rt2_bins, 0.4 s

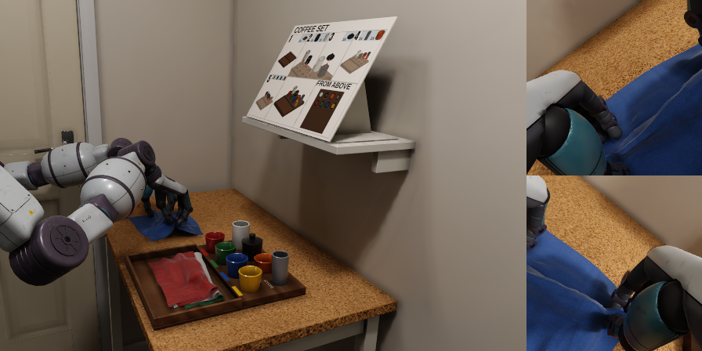R 704 8 54, -1 0 -100, 100 2 -1, 0, tips 24 63 147, 30 82 154, 6 79 154. L 729 190 21, 0 -1 -100, -99 15 0, 35, tips 21 -33 153, 30 -86 156, 5 -92 155. Base. Camera 190 -1263 570, 55 80 -26, 83 -56 4

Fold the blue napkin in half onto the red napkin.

0 128 128 128 128 128 128 255 128 128 128 128 128 128 128 128 128 130 128 127 128 128 128 226 128 125 128 128 131 128 128 128 128 128 128 128
